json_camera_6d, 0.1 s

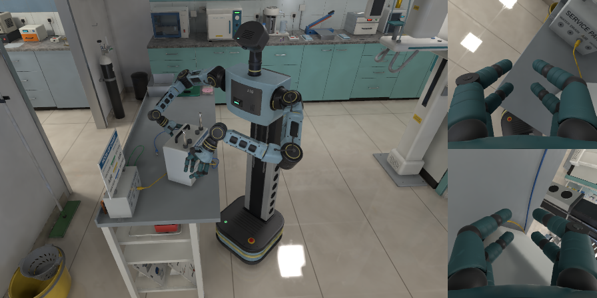R -258 -82 1744, 71 54 46, 64 -76 -9, 26, tips 19 -21 131, 19 21 131, -19 21 131, -19 -21 131. L -138 102 1197, -53 79 31, -60 -60 53, 25, tips 19 21 131, 19 -21 131, -19 -21 131, -19 20 132. Base. Camera 1928, -1 -80 -60
{"right": {"position": [-0.258, -0.082, 1.744], "rotation": [-0.298, -0.360, 0.884, 0.642, -0.761, -0.093], "gripper": 0.026, "thumb": [0.019, -0.021, 0.131], "index": [0.019, 0.021, 0.131], "middle": [-0.019, 0.021, 0.131], "ring": [-0.019, -0.021, 0.131]}, "left": {"position": [-0.138, 0.102, 1.197], "rotation": [-0.603, -0.098, -0.792, -0.597, -0.604, 0.529], "gripper": 0.025, "thumb": [0.019, 0.021, 0.131], "index": [0.019, -0.021, 0.131], "middle": [-0.019, -0.021, 0.131], "ring": [-0.019, 0.020, 0.132]}, "base": [0.000, 0.000, 0.000]}

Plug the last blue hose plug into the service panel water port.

{"right": {"position": [-0.342, -0.065, 1.745], "rotation": [-0.317, -0.480, 0.818, 0.845, -0.535, 0.013], "gripper": 0.026, "thumb": [0.019, -0.021, 0.131], "index": [0.019, 0.021, 0.131], "middle": [-0.019, 0.021, 0.131], "ring": [-0.019, -0.021, 0.131]}, "left": {"position": [-0.138, 0.102, 1.197], "rotation": [-0.602, -0.099, -0.792, -0.596, -0.605, 0.528], "gripper": 0.025, "thumb": [0.019, 0.021, 0.131], "index": [0.019, -0.021, 0.131], "middle": [-0.019, -0.021, 0.131], "ring": [-0.019, 0.020, 0.132]}, "base": [0.000, 0.000, 0.000]}
